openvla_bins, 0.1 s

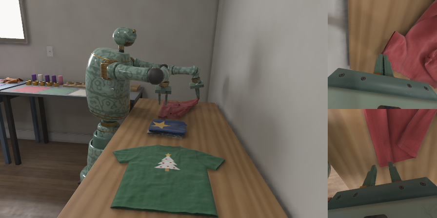R -9 -42 1460, -6 95 31, 100 8 -6, 33. L 282 -105 1722, 16 95 27, -98 14 11, 2. Base. Camera 501, 5 -95 -30

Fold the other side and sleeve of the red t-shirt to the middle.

132 130 131 128 128 128 77 128 128 128 128 128 128 0 128 128 128
